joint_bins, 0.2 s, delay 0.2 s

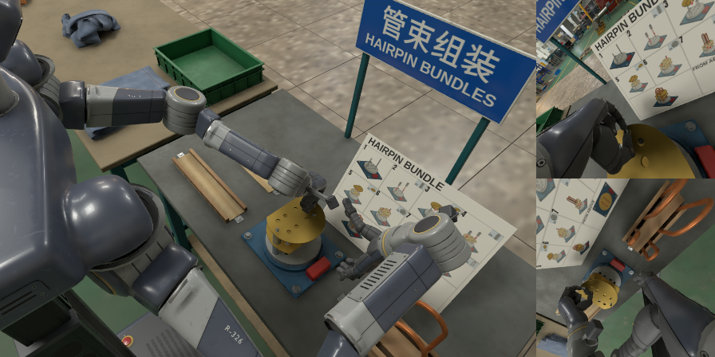R joints 71 73 -73 75 105 -102 99, 452 -311 303, -1 95 -30, -7 -30 -95, 96, tips 15 -36 106, 21 130 107, 4 131 108, -12 130 105, -30 124 85. L joints -21 70 -85 50 34 -80 92, 541 -150 152, 0 0 -100, -97 -24 0, 2, tips 19 -34 106, 18 -57 108, 7 -44 65, -10 -41 58, -21 -40 52. Torso joints 736. Base. Camera 71 -527 942, 42 50 -76, 77 -63 1

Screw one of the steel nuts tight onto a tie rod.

128 128 128 128 128 128 128 255 128 128 128 128 128 128 128 128 128 128 128 128 128 128 128 145 128 123 142 137 155 86 0 128 128 128 128 128 128 128 128 128 128 128 128 128 128 128 128 128 128 128
